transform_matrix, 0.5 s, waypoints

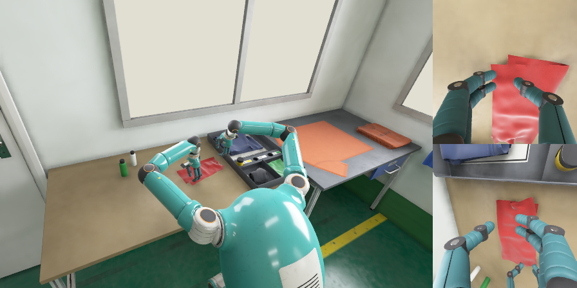R 596 -125 923, 41 5 -91, -90 -12 -41, 35, tips 0 -27 145, 12 26 147, -12 26 147. L 532 81 836, 0 0 -100, 97 23 0, 29, tips 0 24 145, 12 -22 147, -12 -23 147. Base. Camera -362 509 1727, 70 -45 -55, -49 -87 8
right matrix: 0.128 -0.904 0.407 0.596 -0.992 -0.116 0.055 -0.125 -0.003 -0.411 -0.912 0.923; gripper: 0.035; thumb: 0.000 -0.027 0.145; index: 0.012 0.026 0.147; middle: -0.012 0.026 0.147
left matrix: -0.232 0.973 -0.003 0.532 0.973 0.232 0.002 0.081 0.003 -0.002 -1.000 0.836; gripper: 0.029; thumb: 0.000 0.024 0.145; index: 0.012 -0.022 0.147; middle: -0.012 -0.023 0.147
base: 0.000 0.000 0.000

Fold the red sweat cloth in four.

right matrix: 0.128 -0.904 0.407 0.596 -0.992 -0.116 0.055 -0.125 -0.002 -0.411 -0.912 0.923; thumb: 0.000 -0.026 0.145; middle: -0.012 0.025 0.147
left matrix: -0.230 0.973 0.002 0.533 0.973 0.230 0.003 0.081 0.002 0.002 -1.000 0.816; thumb: 0.000 0.023 0.145; index: 0.012 -0.023 0.147
